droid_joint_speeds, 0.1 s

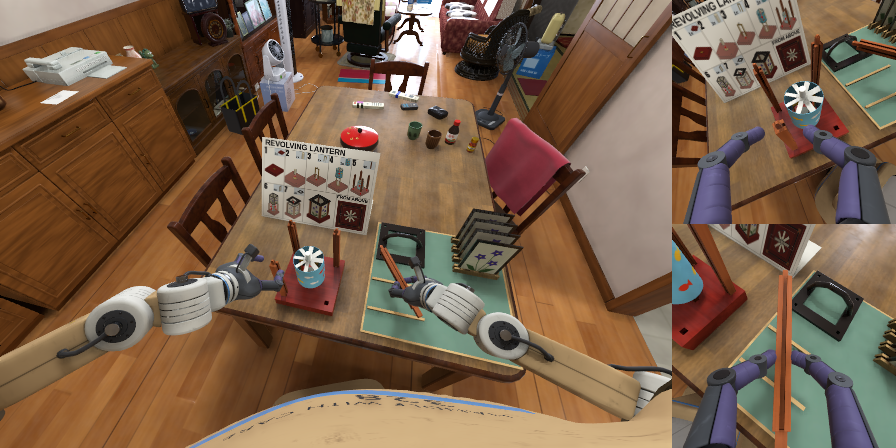R joints -3 35 -43 110 9 -55 123, 370 -239 864, 61 7 -79, 20 -98 7, 11, tips 0 -15 145, 0 13 146. L joints 33 36 -67 115 -20 -54 143, 415 96 966, 61 -38 -69, -66 -73 -18, 44, tips 0 30 146, 0 -30 146. Torso joints 642. Base. Head -9 51. Camera 89 -12 1506, 62 -10 -78, -16 -99 0

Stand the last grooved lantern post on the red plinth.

[0.31, 0.14, -0.18, 0.17, -0.81, 0.45, -0.18, 1.00, 0.000, 0.000, 0.000, 0.000, 0.000, 0.000, 0.40, 0.45, -0.03, 0.30, -0.58, 0.74, -0.68, 0.65, 0.000, 0.000, 0.000, 0.000, 0.000, 0.000, 0.003, 0.000, 0.000, 0.00, 0.00, 0.00]
